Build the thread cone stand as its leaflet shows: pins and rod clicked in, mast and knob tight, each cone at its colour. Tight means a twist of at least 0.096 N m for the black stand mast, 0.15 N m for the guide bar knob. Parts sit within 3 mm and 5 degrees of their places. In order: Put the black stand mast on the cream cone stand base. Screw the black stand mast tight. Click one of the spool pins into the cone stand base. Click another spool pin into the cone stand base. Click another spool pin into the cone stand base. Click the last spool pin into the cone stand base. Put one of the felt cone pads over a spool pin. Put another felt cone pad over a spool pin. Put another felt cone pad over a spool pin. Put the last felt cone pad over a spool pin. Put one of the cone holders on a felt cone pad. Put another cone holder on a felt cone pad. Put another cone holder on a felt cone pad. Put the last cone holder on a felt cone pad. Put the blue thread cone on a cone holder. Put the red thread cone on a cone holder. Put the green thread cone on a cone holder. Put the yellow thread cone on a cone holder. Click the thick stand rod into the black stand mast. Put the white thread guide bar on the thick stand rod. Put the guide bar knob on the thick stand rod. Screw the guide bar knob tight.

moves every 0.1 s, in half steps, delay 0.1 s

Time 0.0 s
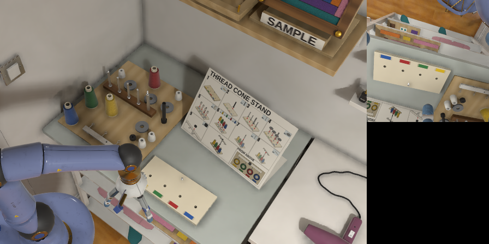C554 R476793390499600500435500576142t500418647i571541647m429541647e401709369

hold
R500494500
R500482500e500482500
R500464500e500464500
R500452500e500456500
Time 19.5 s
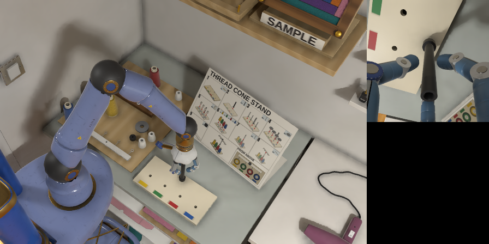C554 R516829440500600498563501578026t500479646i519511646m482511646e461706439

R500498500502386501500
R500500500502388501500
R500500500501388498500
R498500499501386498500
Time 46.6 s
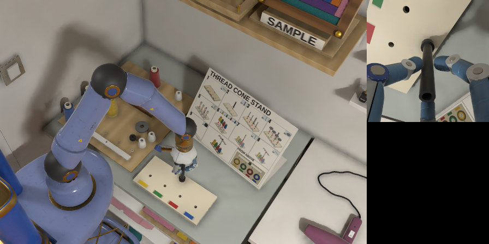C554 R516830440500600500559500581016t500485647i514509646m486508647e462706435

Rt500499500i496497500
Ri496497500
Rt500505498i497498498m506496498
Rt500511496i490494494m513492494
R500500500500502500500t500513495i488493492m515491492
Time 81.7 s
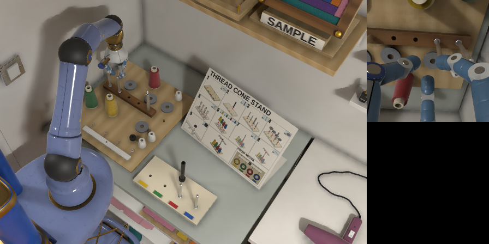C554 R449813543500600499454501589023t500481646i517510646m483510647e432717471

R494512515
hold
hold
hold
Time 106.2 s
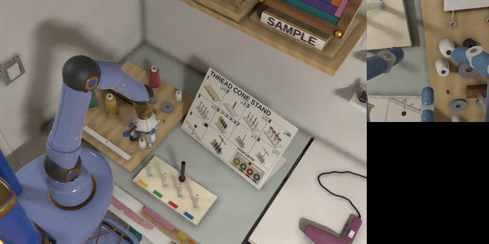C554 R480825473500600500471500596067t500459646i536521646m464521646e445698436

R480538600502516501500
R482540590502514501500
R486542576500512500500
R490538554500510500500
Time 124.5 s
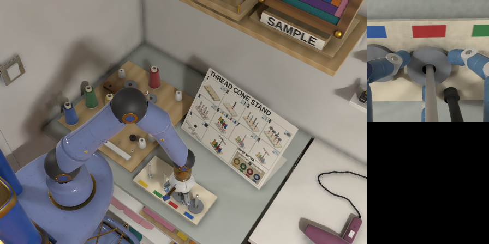C554 R514847422499600501461499592053t500467646i531518646m470518646e477712420

hold
hold
R500500500500496500500t500503499i495498499m504497499
R500500500500492500500t500501500i498499500m501499500
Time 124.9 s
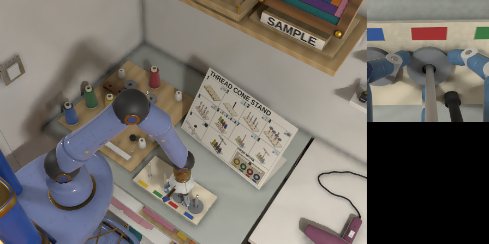C554 R514848422499600501461499592053t500467646i531518646m470518646e478713420

R500498500500494500500t500499500i501500500m500501500
R500498500500496500500t500499500i501501500m499501500
R500498500t500498500i502501500m499501500
R500494500500498500500t500497500i502501500m498501500
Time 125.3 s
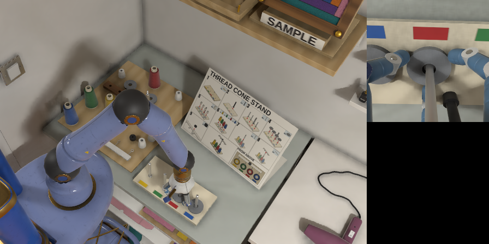C554 R514848422499600501457499590056t500466646i532518646m468519647e478713419

R500476500t500494500i504502500m496502500
R500456500t500494500i503502500
R500430500e449462503
R498410499m499500500
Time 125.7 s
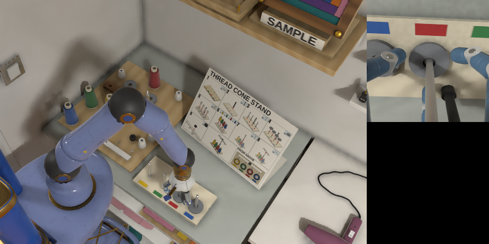C554 R514843422499600501456499590064t500460646i535520646m465521647e474710419

R498404499
R500410500
R498426510
R495442522
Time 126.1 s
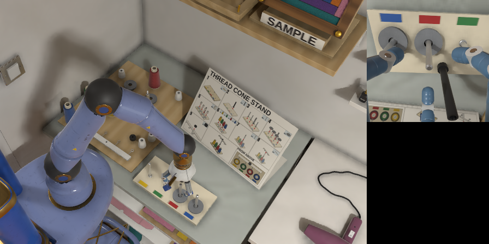C554 R514823422500600501456499590066t500459646i536521646m464521647e460700418

R490454550
R485462578499502502500
R480468596
R476474600502502501500
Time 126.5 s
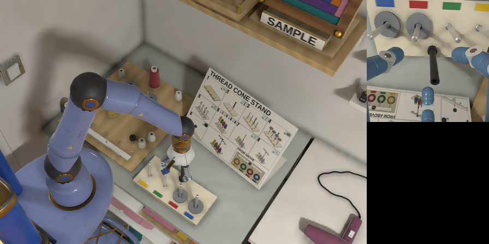C554 R512813432499600500457499590066t500459646i536521646m464521647e452697420

R475480602
R475484602
R474488604500502500500
R474490604
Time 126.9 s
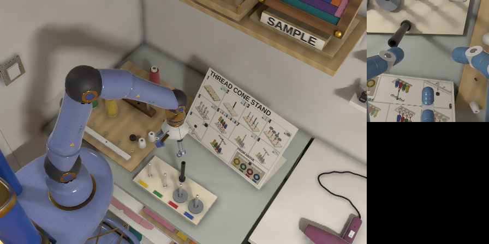C554 R507808452500600501458499591066t500459646i536521646m464521647e448697425

R472492603502502501500
R472496603
R473498601502502501500
R472500603
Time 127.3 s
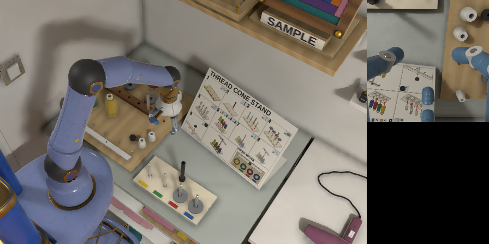C554 R501806477500600500459500591066t500459646i536521646m464521647e449699433

R471504603502502501500
R469508602
R469512602503502499500
R470516600
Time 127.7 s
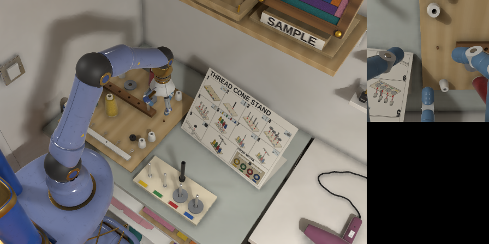C554 R495807499499600500461500592066t500459646i536521646m464521647e452704444

R470520598501502498500
R471526596
R471536596502502501500
R472546590
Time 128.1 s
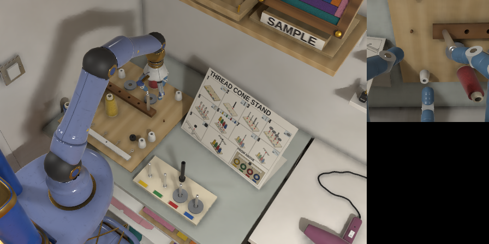C554 R488812521500600499462501592066t500459646i536521646m464521647e453712458

R473562580503502499500
R477574566503502499500
R487580542
R496580520
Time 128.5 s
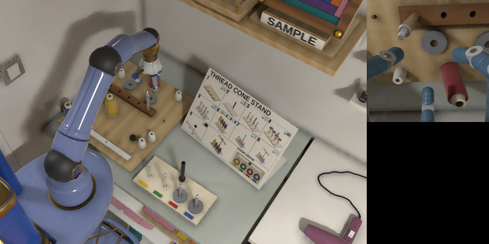C554 R482824539500600499463501593066t500459646i536521646m464521647e454726472

R500566506
R502546501
R501522498
R501506498
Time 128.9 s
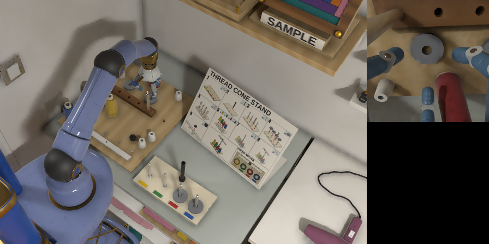C554 R481839542500600500463500593066t500459646i536521646m464521647e455734477

hold
hold
R501516498500502500500
R501534498
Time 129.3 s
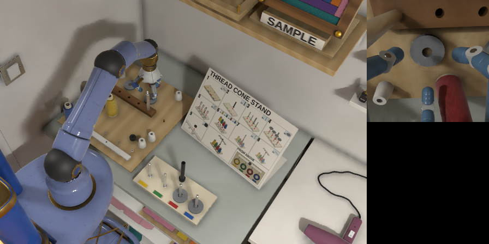C554 R482839541500600500463500593066t500459646i536521646m464521647e455734477

R500544500
R500544500
R501536498
R500526500
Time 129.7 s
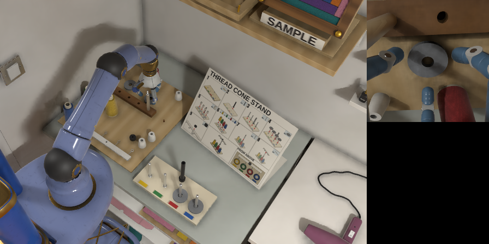C554 R482848541500600500464500593066t500459646i536521646m464521647e457739479

R500514500
hold
hold
R500504500t500505500i496498500m504498500
hold
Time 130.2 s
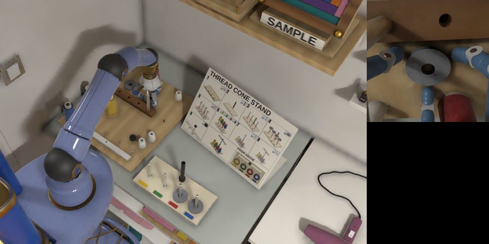C554 R482851541500600500464500593066t500459646i536520646m465520646e457740480

R500506500
Rt500505500i496498500m504498500
Rm504498500
Rt500505500m504498500
Rt500505500i497498500m504497500
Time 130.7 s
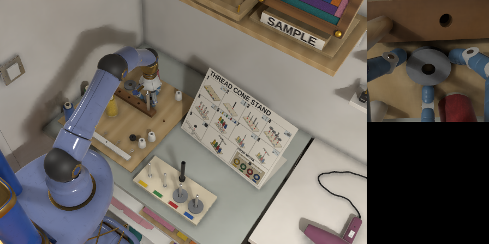C554 R482851541500600500464500593058t500463647i532519646m469518646e457741480

Rt500505500i497498501
Rt500502500i501500501m499500500
Rt500504499i496498499m504498499
Rt500506498i494497498m507496498
R500504500
R500490500
R501470498
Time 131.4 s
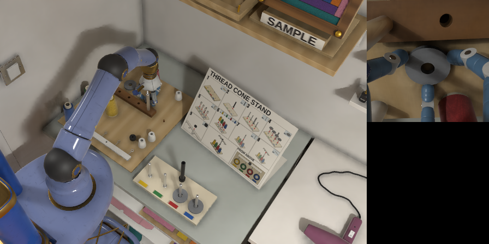C554 R482851541500600500464500593053t500465646i530517646m471517646e457741480

R508444492
R520428482
R539422468
R553424455
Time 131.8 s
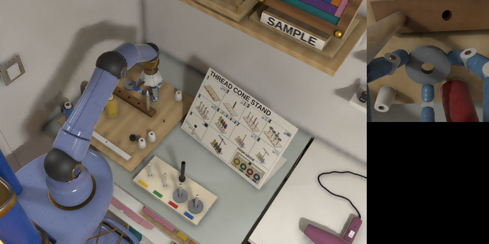C554 R484841539500600501464499593053t500465646i530518646m471517646e457734476

R560434443498498499500
R562444433
R560454423
R557460415
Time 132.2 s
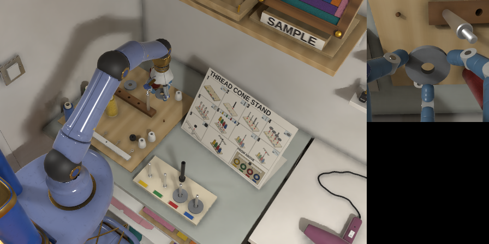C554 R496826528501600501463500593053t500465646i530518646m471517646e460723466

R548466410
R542470405499498502500e500462448
R532476401e495462448
R523480397e493462443
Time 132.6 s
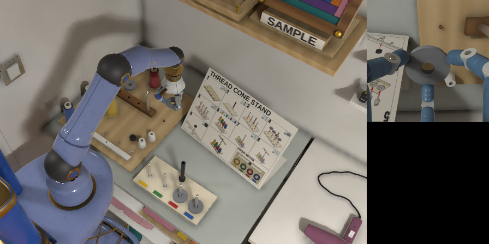C554 R507819508500600501463499593053t500465646i530518646m471517646e462714453

R512484392498500499500
R504490391
R495492392497498501500
R490496394
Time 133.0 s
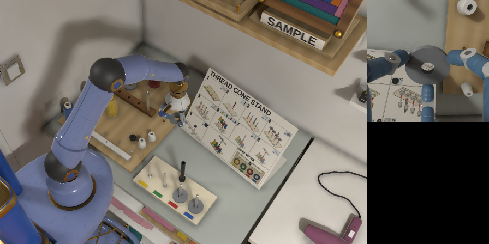C554 R510815485500600501462499593053t500465646i530518646m471517646e459706440

R485500394
R479502394
R477504393
R474508394498498499500
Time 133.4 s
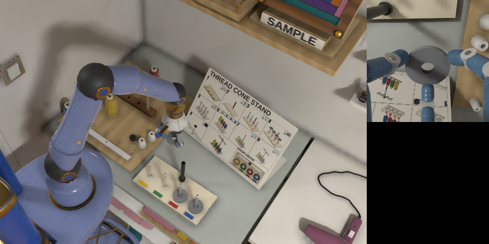C554 R507815462500600501462499592053t500465646i530518646m471517646e454699429

R474512401t500505499i495496499m507497498
R475516409
R480518429497500501500
R486518451
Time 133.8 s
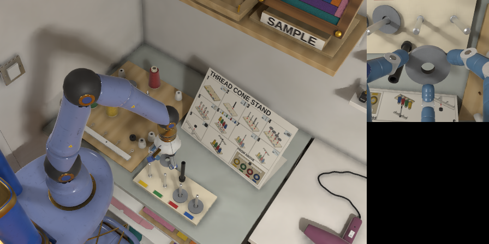C554 R501818440501600501461499592053t500465646i530517646m471517646e448696421

R492516473
R496512488
R500506496i493497498
hold
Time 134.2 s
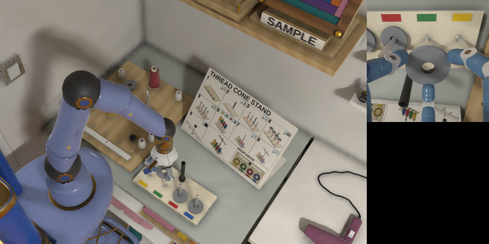C554 R499821433500600500461500592053t500465646i531517646m472518646e448696419

hold
hold
R504510502499500502500
R507520503501500503500
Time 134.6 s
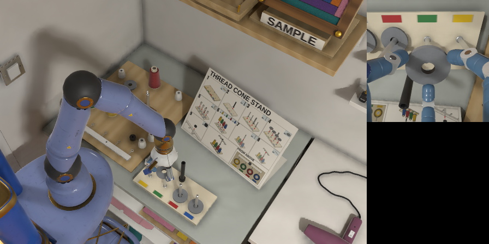C554 R499821433500600500461500592053t500465646i530517646m471517646e448696419

R506524502501500503500
R502528501
R500542500
R502556501
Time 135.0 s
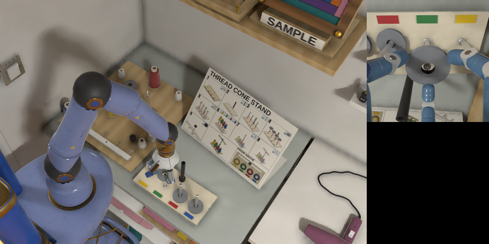C554 R499828433498600500461499592053t500465646i530517646m471517646e454698421

R502564501
R500564500
R498558499
R500548500
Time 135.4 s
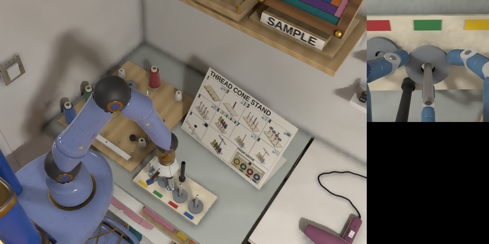C554 R500841433498600500461499592053t500465646i530517646m471517646e465704424

R500534500
R500522500
R500510500m505496499
hold
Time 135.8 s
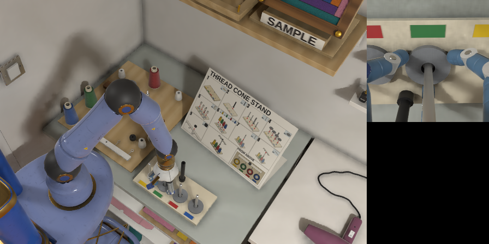C554 R500848433498600500461499592053t500465646i530517646m471517646e472709425

hold
R500500500500496500500t500503500i495497499m505497499
R500500500500492500500t500501500i498499500m502499500
R500498500500492500500t500499500i501500500m500501500
